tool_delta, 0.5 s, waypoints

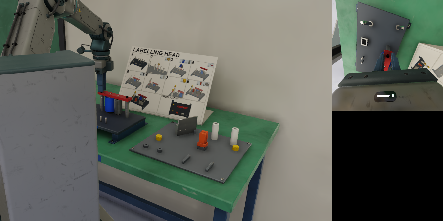R -240 368 1176, 0 100 0, 16 0 99, 19. Base. Camera 497, 2 36 93, 100 -5 0

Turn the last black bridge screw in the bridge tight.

R500500500500500367500 B500500500
